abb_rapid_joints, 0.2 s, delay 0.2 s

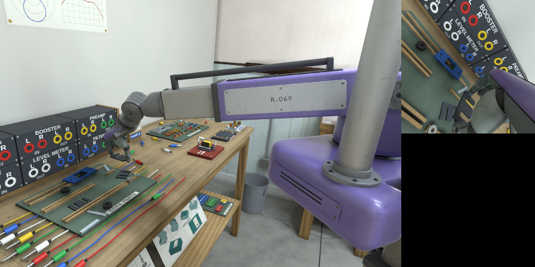R joints -50 80 121 -24 -46 15, 539 502 95, 17 -19 -97, 75 66 0, 29, tips 15 12 122, 15 79 123, 7 32 70, -8 28 65, -17 31 56. Torso joints 701. Base. Camera -312 568 466, 87 -37 -32, -38 -92 5
MoveAbsJ [-50.0,79.7,121.4,-23.9,-45.9,15.0], vmax, fine, tool0;
g_MoveTo 28.7;
Set_thumb [15.0,11.6,122.4];
Set_index [15.4,78.8,122.8];
Set_middle [6.6,31.8,70.0];
Set_ring [-7.8,28.4,64.7];
Set_little [-17.0,31.2,56.5];
Set_torso [701.2];
Set_base [0.0,0.0,0.0];

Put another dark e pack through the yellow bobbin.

MoveAbsJ [-40.8,79.1,81.5,-17.1,-42.6,2.9], vmax, fine, tool0;
g_MoveTo 13.5;
Set_thumb [15.2,20.2,121.1];
Set_index [16.2,67.4,122.0];
Set_middle [6.6,31.8,69.8];
Set_ring [-7.9,28.4,63.6];
Set_little [-16.5,31.1,57.5];
Set_base [0.0,0.1,0.0];
